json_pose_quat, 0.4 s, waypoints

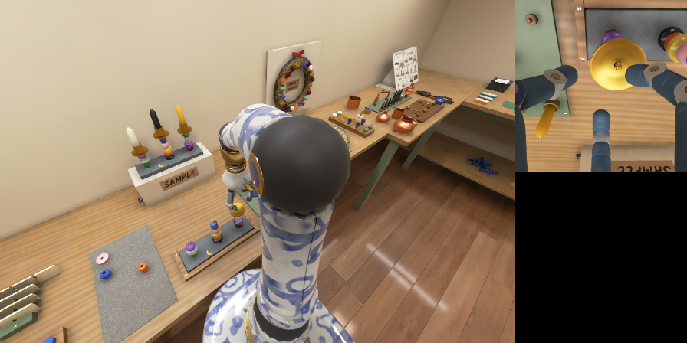R 381 -102 150, 1 1 -100, 49 87 1, 49, tips 0 -32 146, 29 16 146, -28 16 146. Base. Camera 6 102 683, 58 -43 -69, -60 -80 0
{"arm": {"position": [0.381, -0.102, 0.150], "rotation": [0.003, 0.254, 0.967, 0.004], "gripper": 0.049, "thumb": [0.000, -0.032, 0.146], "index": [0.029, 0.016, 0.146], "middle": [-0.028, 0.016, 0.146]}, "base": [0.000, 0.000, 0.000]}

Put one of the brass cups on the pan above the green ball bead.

{"arm": {"position": [0.434, -0.185, 0.141], "rotation": [0.003, 0.229, 0.973, 0.004], "gripper": 0.031, "thumb": [0.000, -0.023, 0.145], "index": [0.018, 0.010, 0.144], "middle": [-0.018, 0.010, 0.144]}}
